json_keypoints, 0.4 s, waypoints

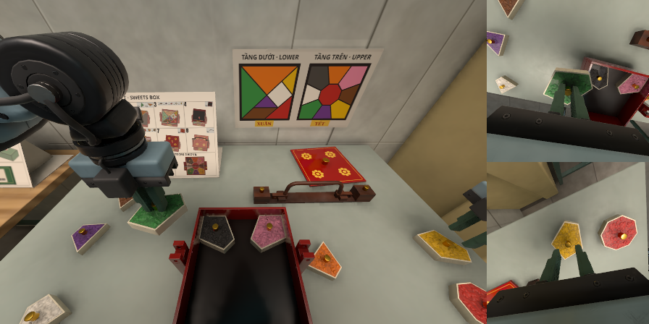R 387 -505 80, 0 0 -100, -99 16 0, 29. L 389 160 198, 0 0 -100, 2 -100 0, 13. Base. Head 0 41. Camera 220 0 450, 75 0 -66, 0 -100 0
{"right": {"points": [386.7, -505.2, 200.0, 410.9, -509.1, 80.1, 363.0, -501.4, 80.0]}, "left": {"points": [389.4, 160.5, 318.5, 389.7, 144.0, 198.5, 389.1, 176.5, 198.4]}, "base": [0.0, 0.0, 0.000], "head": [0.001, 0.724]}

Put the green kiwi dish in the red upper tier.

{"right": {"points": [386.6, -505.2, 200.1, 410.9, -509.1, 80.1, 363.0, -501.4, 80.0]}, "left": {"points": [299.8, 79.7, 310.7, 301.9, 69.0, 190.8, 298.2, 88.6, 190.6]}, "base": [-0.2, 0.0, 0.000]}
